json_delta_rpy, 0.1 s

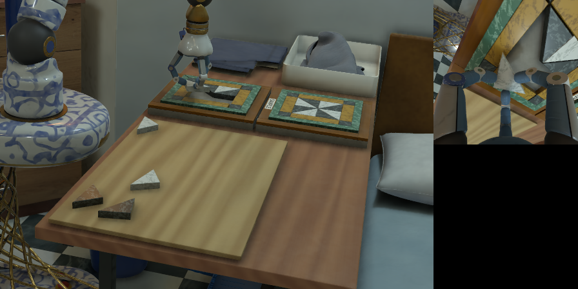R 377 301 71, -1 -1 -100, 99 15 -1, 32, tips 0 -25 133, 21 12 133, -20 11 133. Base. Camera 831 -1498 723, -19 90 -40, 97 24 7

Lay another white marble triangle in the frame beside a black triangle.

{"arm": {"position": {"x": -0.6, "y": 19.9, "z": -0.9}, "rotation": {"roll": -0.1, "pitch": -0.1, "yaw": -5.9}, "grip": 0.12}}
